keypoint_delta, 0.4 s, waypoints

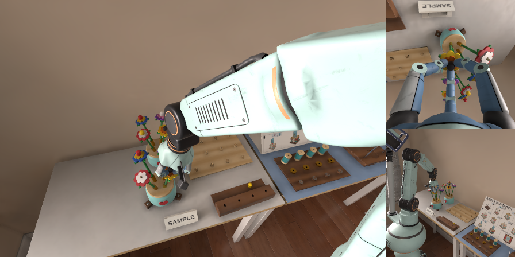R -69 488 301, -23 96 13, -93 -26 27, 16, tips 0 -15 147, 14 8 146, -14 8 147. Base. Head -16 46. Camera 1533, 0 72 70, 100 0 0

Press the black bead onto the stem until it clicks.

R502494499524507494477494508t500486500i511506500m488507500 B500500500 E500500
